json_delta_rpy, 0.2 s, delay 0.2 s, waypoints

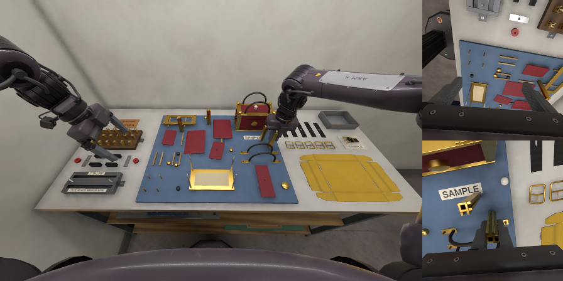R 567 -281 85, 0 0 -100, -9 -100 0, 16. L 436 304 213, 2 -34 -94, 100 9 -1, 110. Base. Head 0 50. Camera 134 1 588, 64 0 -77, 0 -100 0

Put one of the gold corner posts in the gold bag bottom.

{"right": {"position": {"x": -8.1, "y": 7.6, "z": 56.3}, "rotation": {"roll": 0.1, "pitch": 0.0, "yaw": -0.1}, "grip": 0.00}, "left": {"position": {"x": -0.6, "y": 0.1, "z": 0.2}, "rotation": {"roll": -0.3, "pitch": 0.0, "yaw": 0.5}}, "base": {"forward": -0.3, "left": 0.3, "turn_left": 0.0}, "head": {"pan": -0.1, "tilt": -0.6}}
